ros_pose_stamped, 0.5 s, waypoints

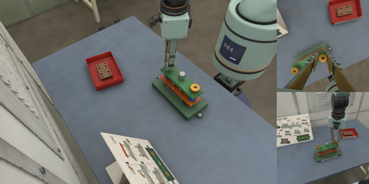R 501 -56 167, 0 0 -100, -57 -82 0, 37. Base. Camera 929 376 790, -31 -50 -81, -81 59 -6
pose: {position: {x: 0.5005, y: -0.0557, z: 0.1667}, orientation: {x: -0.955, y: 0.297, z: 0.001, w: 0.000}}
gripper: {position: 0.0365}
base: {forward: 0.0000, left: 0.0000, turn_left: 0.000}

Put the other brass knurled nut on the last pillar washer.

pose: {position: {x: 0.5004, y: -0.0554, z: 0.1620}, orientation: {x: -0.955, y: 0.297, z: 0.001, w: 0.001}}
gripper: {position: 0.0240}
